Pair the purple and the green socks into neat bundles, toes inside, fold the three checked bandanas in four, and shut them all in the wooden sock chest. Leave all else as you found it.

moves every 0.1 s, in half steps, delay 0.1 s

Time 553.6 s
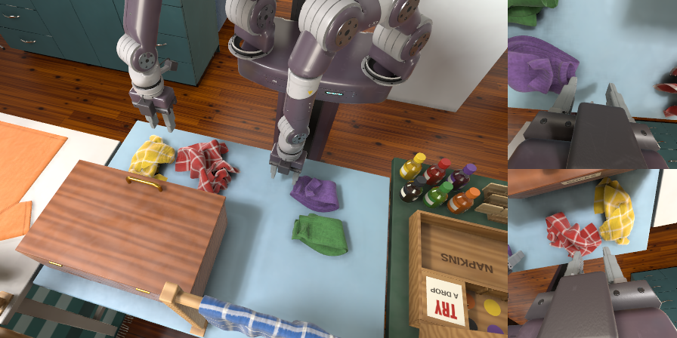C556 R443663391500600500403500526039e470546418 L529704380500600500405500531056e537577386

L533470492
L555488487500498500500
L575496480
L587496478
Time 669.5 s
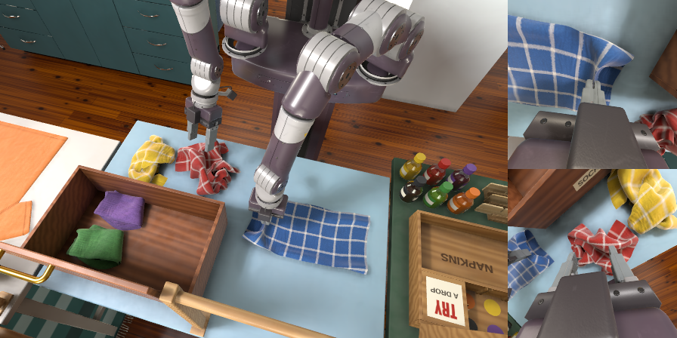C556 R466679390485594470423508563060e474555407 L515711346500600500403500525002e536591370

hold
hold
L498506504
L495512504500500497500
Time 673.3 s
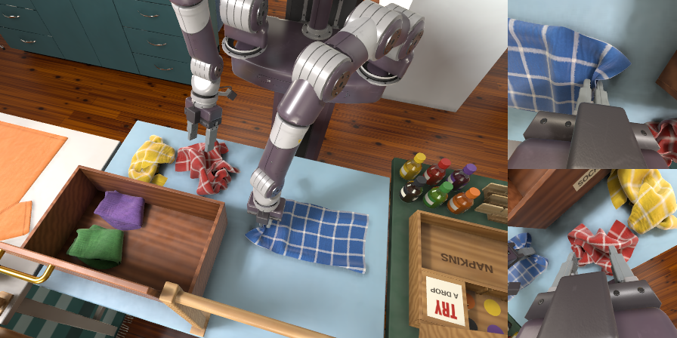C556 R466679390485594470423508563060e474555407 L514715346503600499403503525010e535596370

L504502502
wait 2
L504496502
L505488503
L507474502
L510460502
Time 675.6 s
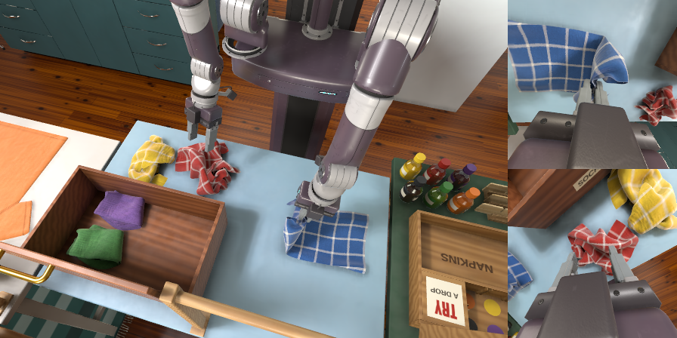C556 R466679390485594470423508563060e474555407 L540690340485599504404485525010e561570366

L546502492504500510500
L543506489502500509500
L542512490502500509500
L542520490502500509500
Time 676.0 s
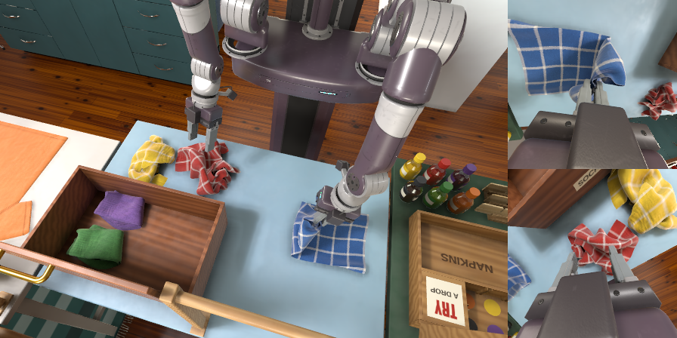C556 R466679390484594470423508563060e474555407 L549691338477597506406477524010e570572363

L540522491502500509500
L540524491502500509500
L539526493502500509500
L536528493502500509500
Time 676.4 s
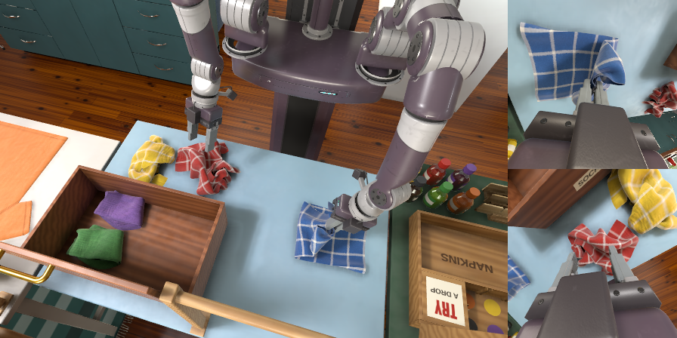C556 R466679390484594470423508563060e474555407 L559696335470595508408469524010e581579359

L532528494501500507500
L529528494500500506500
L520520496501500504500
L513514499
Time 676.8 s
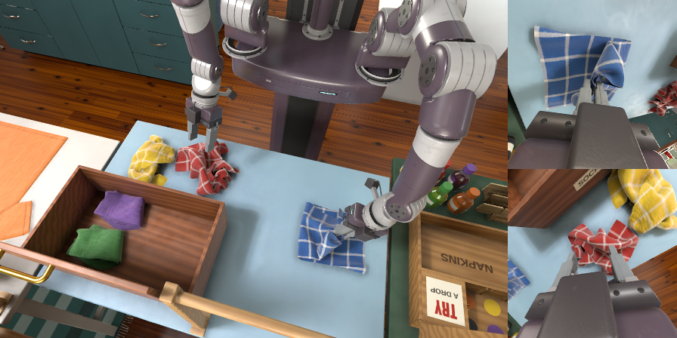C556 R466679390484594470423507563060e474555407 L565703334464593509410463523010e587585356

hold
L501500502
hold
hold
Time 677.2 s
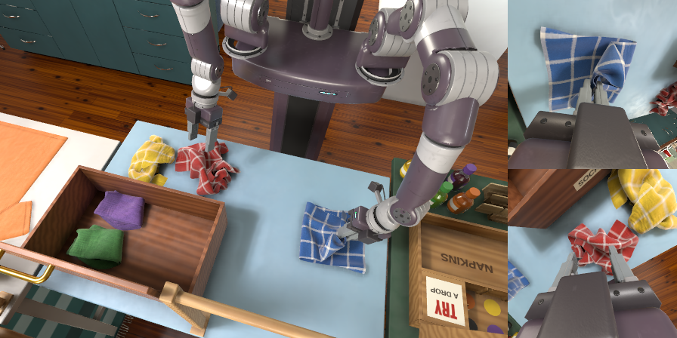C556 R466679390484594470423507563060e474555407 L566704333464593509410463523010e587586356

hold
hold
hold
L506502500501500507500
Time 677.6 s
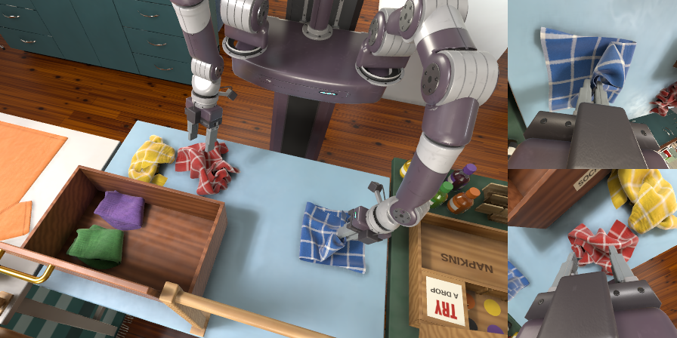C556 R466679390484594470423507563060e474555407 L566704333464593509410463523010e587586356

L513508499503500513500
L523514499504500520500
L530518498507500526500
L530520498509500532500
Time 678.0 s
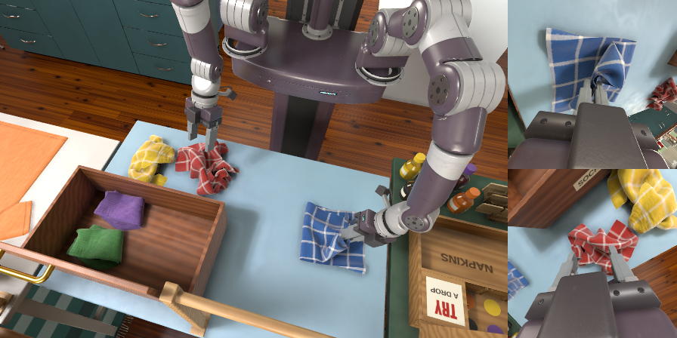C556 R466679390484594470423508563060e474555407 L570707333451587513416450522010e595593354

L527516498509500532500
L521510500505500524500
L515506502503500516500
L507502502502500509500
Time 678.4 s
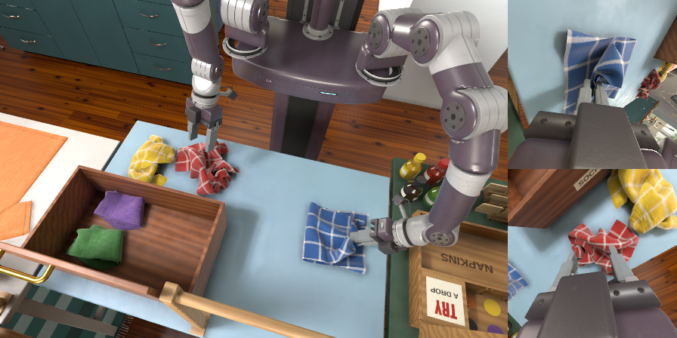C556 R466679390484594470423507563060e474555407 L574709332437576516427435519010e604602353

hold
hold
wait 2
L498498501
L497498503
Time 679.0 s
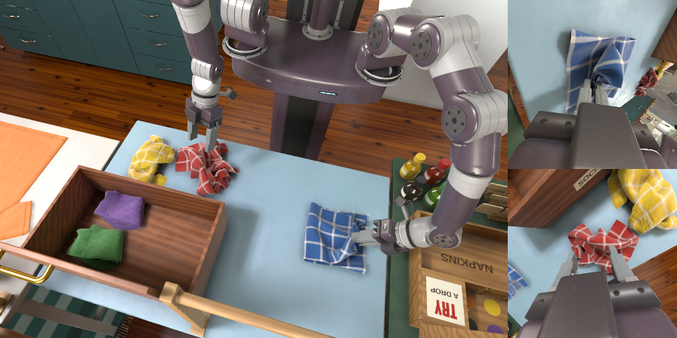C556 R466679390484594470423507563060e474555407 L575709332435574517428433519010e605605353

hold
hold
hold
L503500500499500496526
L504500499496500490500
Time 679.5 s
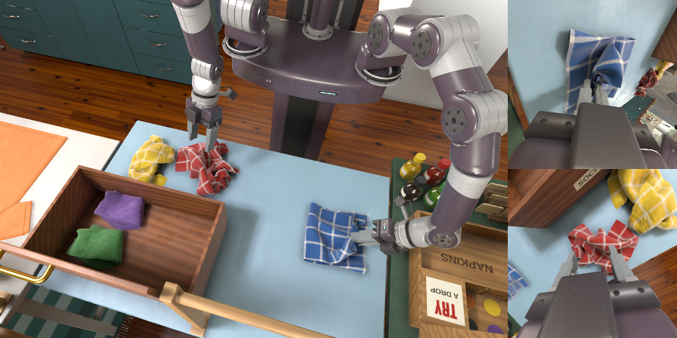C556 R466679390484594470423507563060e474555407 L575710332435574517428433519010e605605353

L507500499496500483500
L510500499493500477500
L510502499491500471500
L510502499491500468500
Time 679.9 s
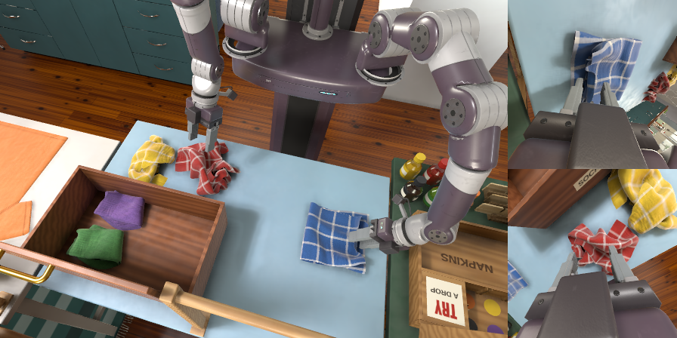C556 R466679390484594470423507563060e474555407 L577710331449585513418447521036e601598353

L507502499491500468500
L506502498492500470500
L506504500492500470500
L503504500492500473500
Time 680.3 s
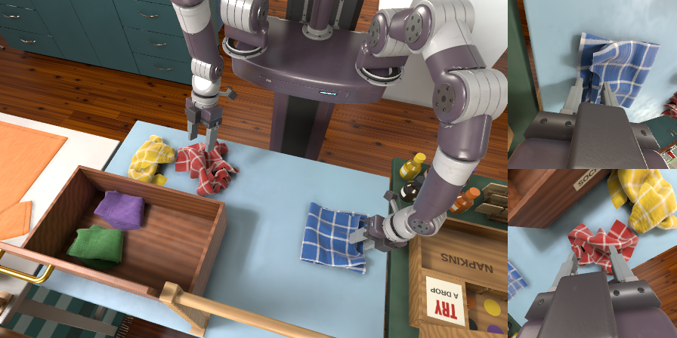C556 R466679390484594470423507563060e474555407 L579712331469595508408468524036e594593354

L501502502493500480500
L501500502497500487500
L501500502
L500500500499500498500
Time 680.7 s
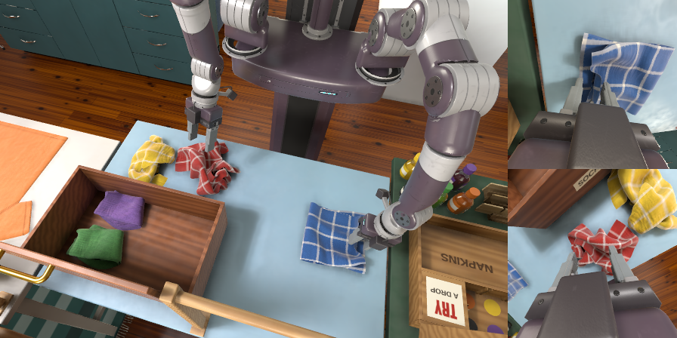C556 R466679390484594470423507563060e474555407 L579712331480598505405479525036e590591354

hold
hold
L506498500500500497500
L513500499499500496500
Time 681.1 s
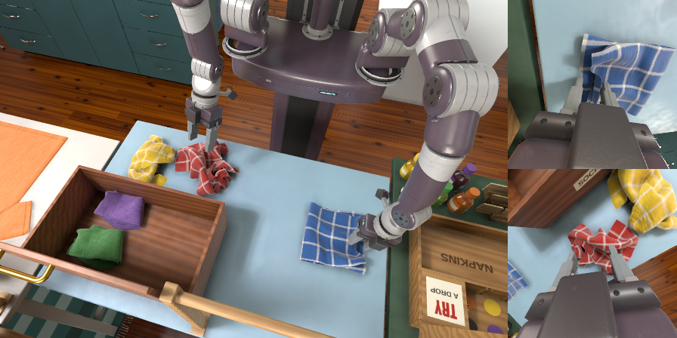C556 R466679390484594470423507563060e474555407 L579712331480598505405480525036e590591354

L523502496498500491500
L533502492496500490500
L540500491496500490500
L545500490498500491500
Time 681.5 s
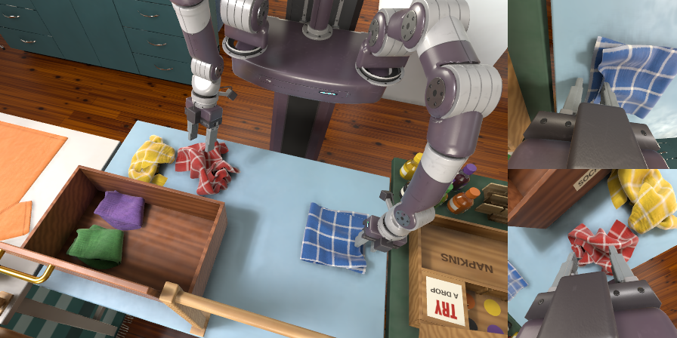C556 R466679390484594470423507563060e474555407 L584713329486599504404485525036e591591354

L540500491
L533496492499500496500
L524480495
L517464498
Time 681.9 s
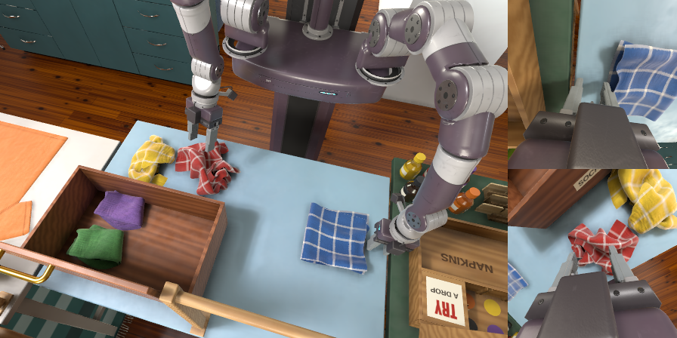C556 R466679390484594470423507563060e474555407 L593712327490599503404489525036e596590353

L508458501
L501458502
L497460503
L495464504
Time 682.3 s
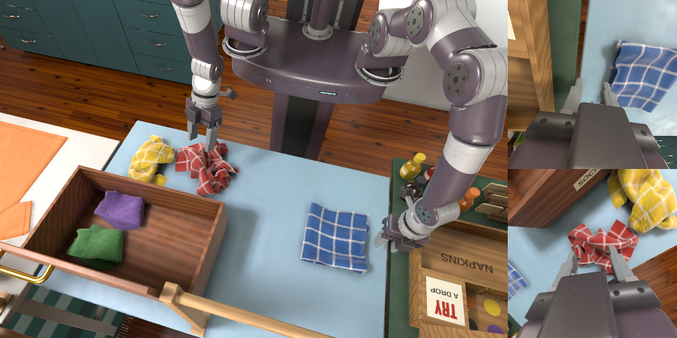C556 R466679390484594470423507563060e474555407 L594704327490599502404490525036e596584355

L493474504
L494482502
L497490503
hold
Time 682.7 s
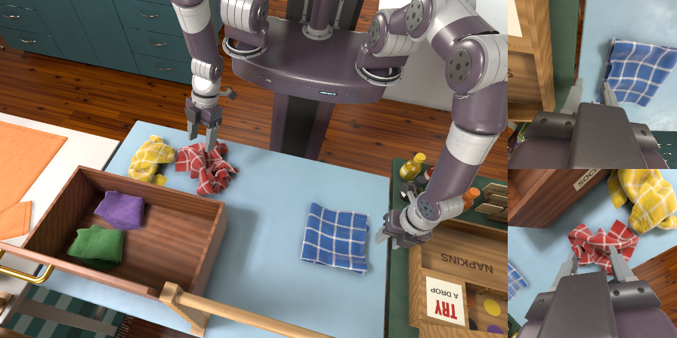C556 R466679390484594470423507563060e474555407 L593699327490599503404490525036e595580357

hold
R509500495499498498496
R522502486498494494500
R542506472498490489500
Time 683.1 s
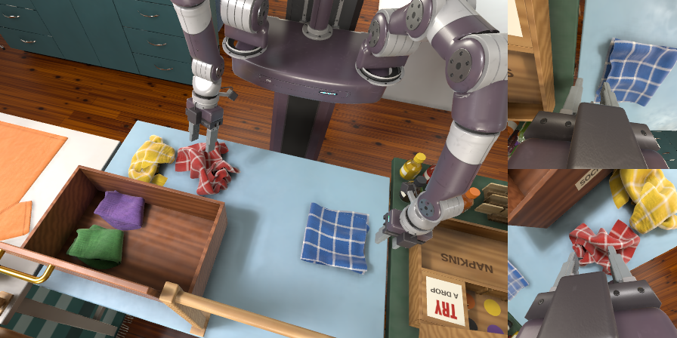C556 R468679389487594469422509561056e475555406 L593699327490599503404490525036e595579357

R558508460497488484500
R570512452497486481500
R573512450499484480500
R574514448499484480500
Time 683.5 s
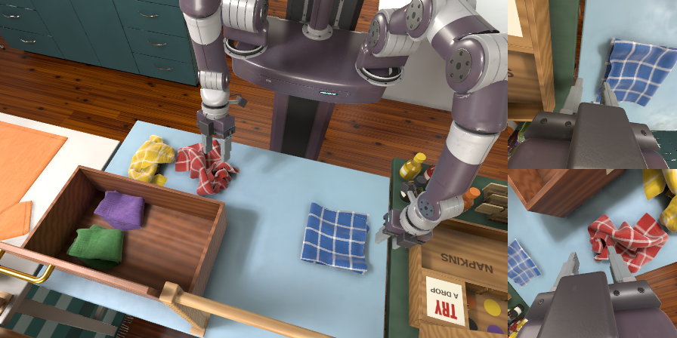C556 R480681380499595467418518555056e480557401 L593699327490599503404490525036e595579357

R574514451499484480500
R574516451500484482500
R574516448501482483500
R573518447501482483500
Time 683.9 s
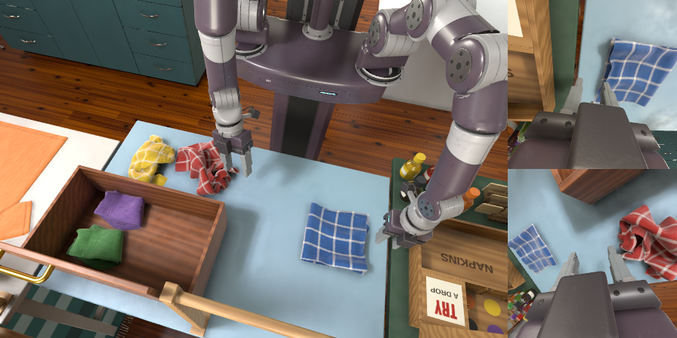C556 R496685370515594469416528546056e487561394 L593699327490599503404490525036e595579357

R570518447500480484500
R569518448501480486500
R569518448501480489500
R569522448501480489500
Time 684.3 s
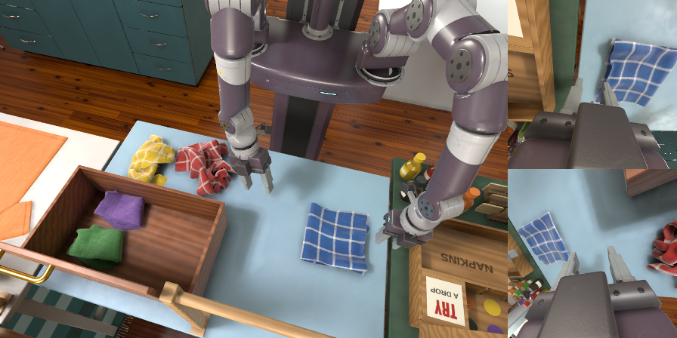C556 R513690357529592475413537533056e496568384 L593699327490599503404490525036e595579357

R569522448499480487500
R567524449501482489500
R567528452501486489500
R570532458502490487500
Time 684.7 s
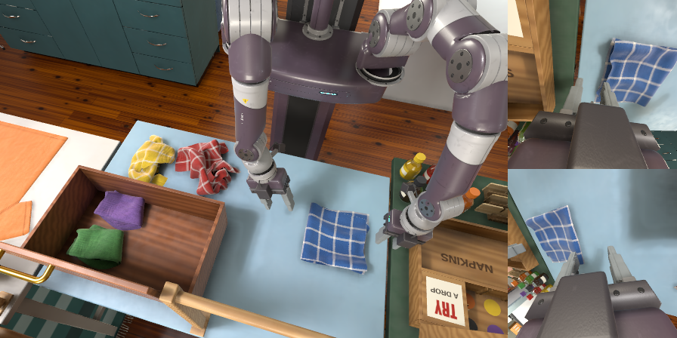C556 R528696347539590480412543522056e503577378 L593699327490599503404490525036e595579357

R569534464505492488500
R564540470505496488500
R556544476505498490500
R541536486503500492500
